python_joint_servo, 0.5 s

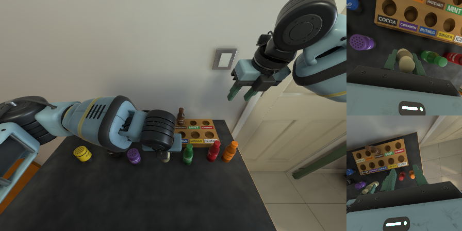R joints 114 42 -59 109 81 -111 61, 508 -216 1142, 34 1 -94, 1 -100 0, 45. L joints 112 20 -90 121 68 -95 100, 421 33 962, 35 1 -94, 0 -100 0, 37. Torso joints 433. Base. Head 0 42. Camera 183 0 1350, 74 0 -67, 0 -100 0
right.servo_j([1.984, 0.737, -1.028, 1.909, 1.421, -1.931, 1.069])
right.gripper.move(0.045)
left.servo_j([1.947, 0.355, -1.568, 2.116, 1.189, -1.650, 1.746])
left.gripper.move(0.037)
torso.move(0.433)
base.move(0.000, 0.000, 0.000)
head.move(0.002, 0.733)

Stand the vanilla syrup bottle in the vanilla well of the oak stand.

right.servo_j([1.981, 0.738, -1.029, 1.910, 1.419, -1.929, 1.069])
left.servo_j([1.962, 0.421, -1.561, 1.969, 1.199, -1.577, 1.548])
left.gripper.move(0.032)
